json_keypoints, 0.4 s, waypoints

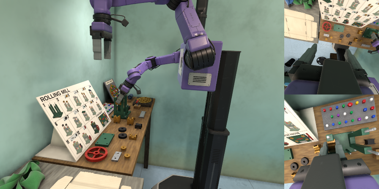R 511 -32 121, 47 -1 -88, -1 -100 0, 26. L 470 351 427, 0 0 -100, 0 -100 0, 94. Base. Camera 214 1000 452, 13 -96 -25, -99 -15 4
{"right": {"points": [455.2, -31.1, 226.9, 511.5, -8.8, 120.8, 510.8, -54.7, 120.7]}, "left": {"points": [470.2, 351.5, 546.9, 470.3, 294.5, 426.9, 470.3, 408.5, 426.8]}, "base": [0.0, 0.0, 0.000]}

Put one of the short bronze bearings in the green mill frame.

{"right": {"points": [419.2, -30.6, 187.6, 508.1, -8.9, 107.0, 507.6, -52.8, 106.5]}, "left": {"points": [470.4, 350.7, 547.1, 470.5, 293.8, 427.0, 470.6, 407.8, 427.1]}}
